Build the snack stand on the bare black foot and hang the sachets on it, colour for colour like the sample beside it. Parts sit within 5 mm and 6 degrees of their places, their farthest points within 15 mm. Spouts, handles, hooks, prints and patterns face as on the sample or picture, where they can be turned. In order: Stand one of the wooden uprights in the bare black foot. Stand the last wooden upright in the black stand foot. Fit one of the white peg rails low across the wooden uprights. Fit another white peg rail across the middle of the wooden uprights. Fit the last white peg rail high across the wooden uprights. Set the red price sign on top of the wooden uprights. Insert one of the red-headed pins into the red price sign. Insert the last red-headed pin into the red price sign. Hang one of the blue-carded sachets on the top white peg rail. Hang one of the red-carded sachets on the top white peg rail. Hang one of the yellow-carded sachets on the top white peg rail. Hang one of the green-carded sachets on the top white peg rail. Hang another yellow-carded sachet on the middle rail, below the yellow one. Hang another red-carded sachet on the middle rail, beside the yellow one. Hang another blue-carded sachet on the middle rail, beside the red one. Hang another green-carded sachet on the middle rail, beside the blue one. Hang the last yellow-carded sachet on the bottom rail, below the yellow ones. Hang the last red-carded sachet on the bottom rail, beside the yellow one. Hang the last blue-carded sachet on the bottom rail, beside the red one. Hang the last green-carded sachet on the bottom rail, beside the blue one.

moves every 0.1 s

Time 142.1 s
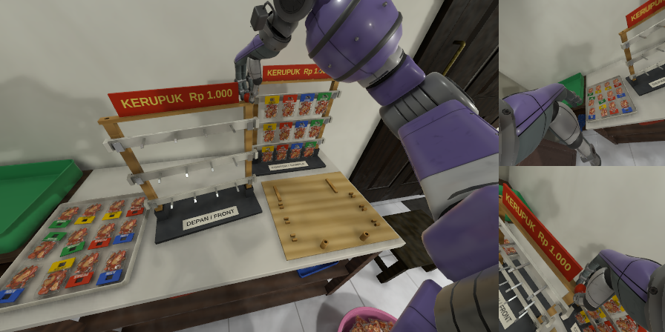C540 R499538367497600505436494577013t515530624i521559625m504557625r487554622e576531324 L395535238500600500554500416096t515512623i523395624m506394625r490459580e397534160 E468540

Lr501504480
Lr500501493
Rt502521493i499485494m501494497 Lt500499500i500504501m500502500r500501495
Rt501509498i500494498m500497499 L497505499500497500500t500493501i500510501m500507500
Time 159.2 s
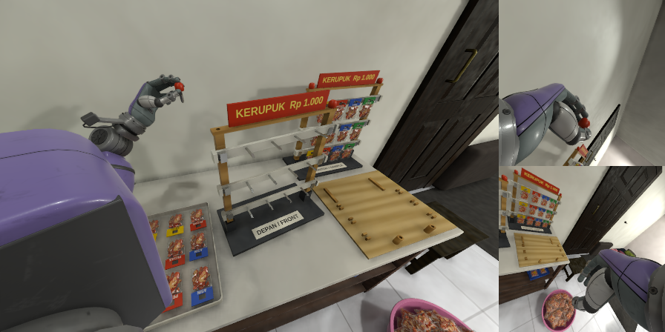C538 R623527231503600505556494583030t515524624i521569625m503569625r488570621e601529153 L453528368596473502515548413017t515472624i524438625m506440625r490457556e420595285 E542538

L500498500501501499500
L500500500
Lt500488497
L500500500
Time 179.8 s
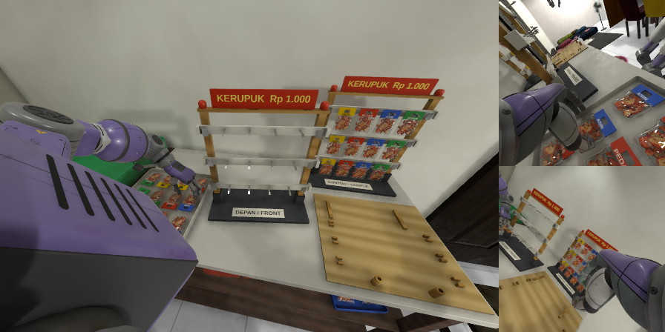C538 R632560287488591540473458587030t515524624i521569625m503569625r488570621e610552190 L438627365499600497401500517056t515489624i524418626m506417626r490460566e408538315 E542538

L500512503514499497500e483510483
L500514502510500498500
L498516501506500499500
L496513502
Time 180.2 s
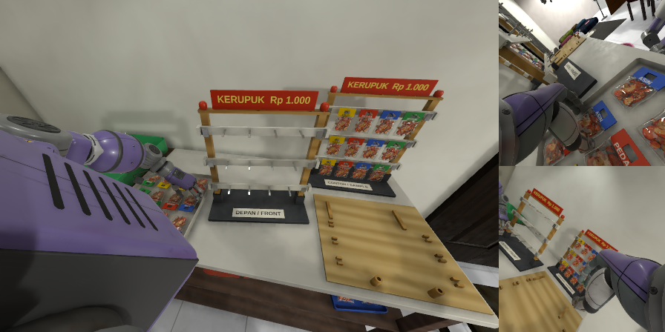C538 R632561287488591540473458587030t515524624i521569625m503569625r488570621e610552190 L438633367502599512401500516056t515489624i524418626m506417626r490460566e406540312 E542538

L495509502e508499506
L497507500e504502502
Le501502500
hold
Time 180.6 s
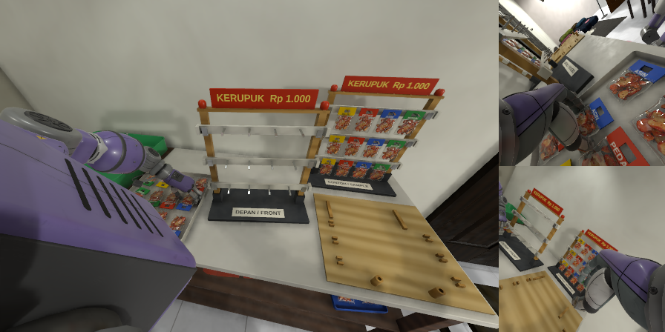C538 R632560287488591540473458587030t515524624i521569625m503569625r488570621e610552190 L437635367502599512401500516056t515489624i524418626m506417626r490460566e408539314 E542538

R500500500 Lt500498500m500501500
Lt500494500i500504500m500505500
hold
Li500505500m500505500
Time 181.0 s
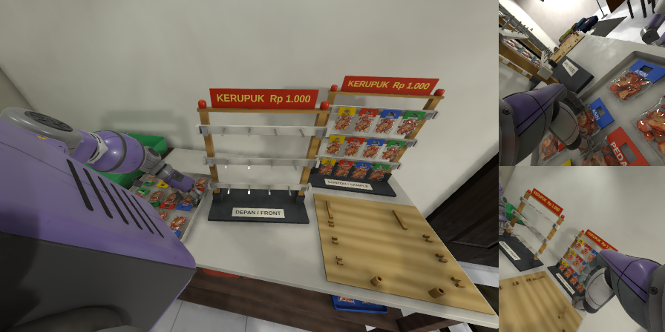C538 R632560287488591540473458587030t515524624i521569625m503569625r488570621e610552190 L437635367502599512401500516050t515486624i524421626m506421626r490460566e408539314 E542538

Lt500498500i500500499m500502500
Lt500496499i500501499m500502499r500500498
Lt500494500m500502499r500500497
Li500502500
Lr500499497
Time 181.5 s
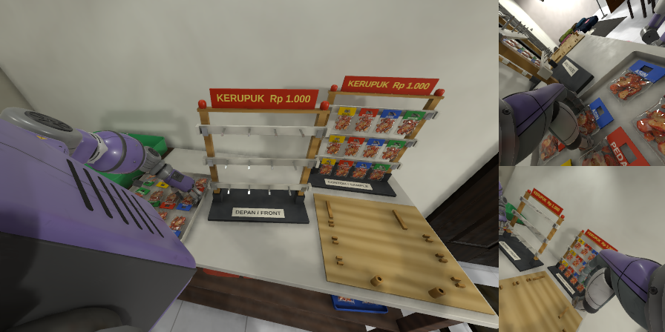C538 R632560287488591540473458587030t515524624i521569625m503569625r488570621e610552190 L437635367502599512401500516049t515484625i524420625m506421625r490460563e408539314 E542538

hold
hold
L500489500
L501478498499499499500e477510476
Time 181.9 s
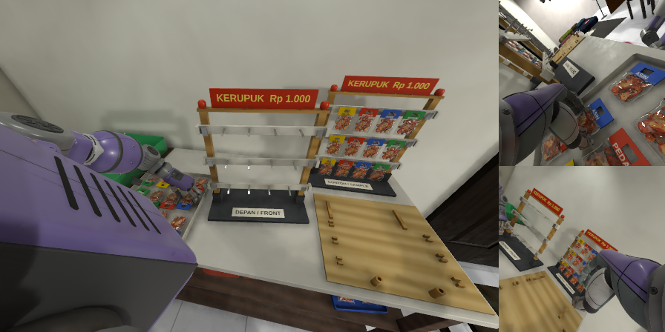C538 R632560287488591540473458587030t515524624i521569625m503569625r488570621e610552190 L437632367502599512401500516048t515484625i524421625m506421625r490459561e406540312 E542538

L504473487496491495500e470515463
L507472474492482491500e466515452
L513477465490475489500e468513447
L518484460488472488500t500496499i500503500m500504499r500500499e474506450
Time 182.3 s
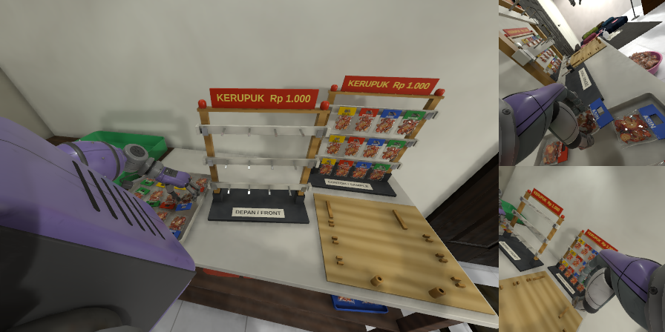C538 R632560287488591540473458587030t515524624i521569625m503569625r488570621e610552190 L442622355513599503402513487048t515484625i524421625m506421625r490459561e393546293 E542538

L525489459487470487500e480507452
L530494461486470488500e485502458
L538498464485471488500e491493475
L544502467485472488500e496487492
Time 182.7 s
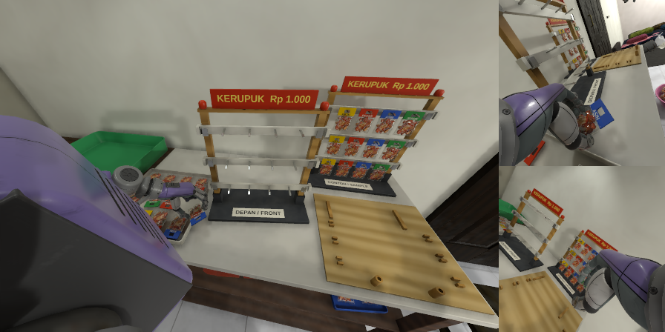C538 R632560287488591540473458587030t515524624i521569625m503569625r488570621e610552190 L457620338531595493420522443047t515484624i524422625m506422625r490459560e386546277 E542538

L548506475486474488500e501490508
L551508481487474487500
L553508487488474486500
L552508491490475486500e515515533
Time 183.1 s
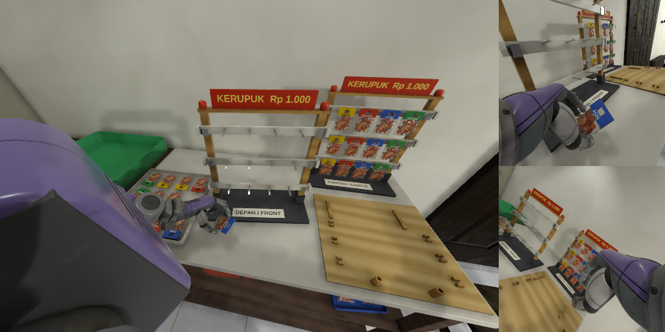C538 R632560287488591540473458587030t515524624i521569625m503569625r488570621e610552190 L479623331552585492452521415046t515484624i524422625m506422625r490459560e389543285 E542538

L542506496494480489500e515520527
L533505499496484491500e515521522
L527503501497487493500e515519519
L526503501497487493500e514526511
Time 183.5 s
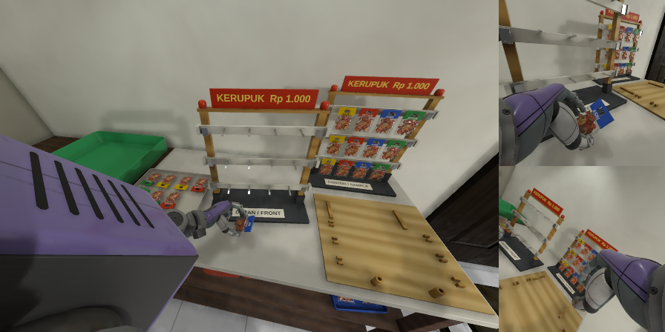C538 R632560287488591540473458587030t515524624i521569625m503569625r488570621e610552190 L494624331564577500477520405046t515484624i524422625m506422625r490459560e395552295 E542538

L529502501498484491500e513547492
L534501501499481490500e515566475
L538498500500480489500
L539491500503475489500
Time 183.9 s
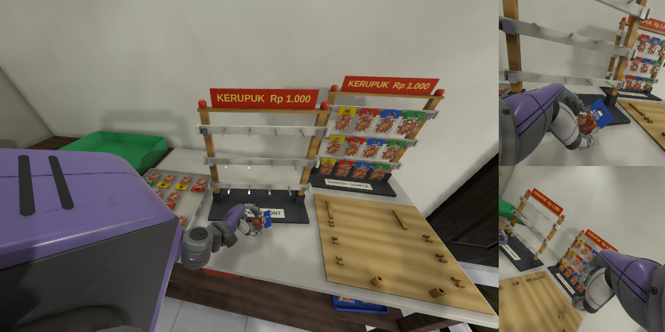C538 R632560287488591540473458587030t515524624i521569625m503569625r488570621e610552190 L509624332572566520508521402046t515484624i524422625m506422625r490459560e403577288 E542538

L536483501506471489500
L529472500507468488500
L520464501508468488500
L512458501509468488500
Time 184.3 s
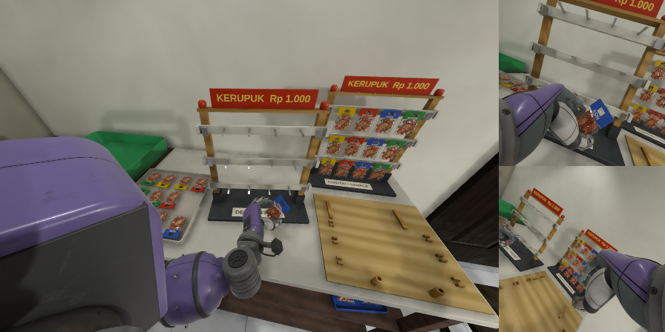C538 R632560287488591540473458587030t515524624i521569625m503569625r488570621e610552190 L520610334564550559554525420046t515484624i524422625m506422625r490459560e427604270 E542538

L506454502510469487500
L502452503510470486500e562516492
L499449505510469485500e562508513
L498448507510470484500e564502517
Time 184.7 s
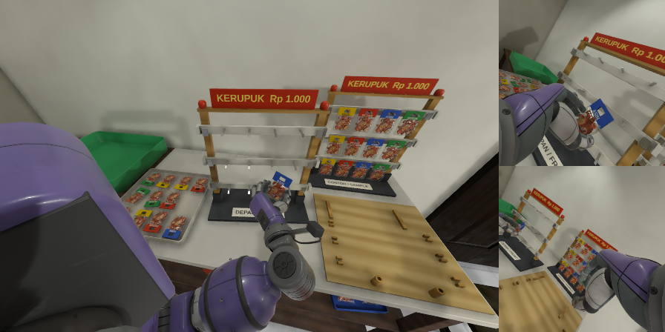C538 R632560287488591540473458587030t515524624i521569625m503569625r488570621e610552190 L519588337538529588588519456046t515484624i524422625m506422625r490459560e455612266 E542538

L498447509509470484500e568496514
L499448510508472485500e569489515
L500455511507476487500e558484523
L500470515504484491500e537485524
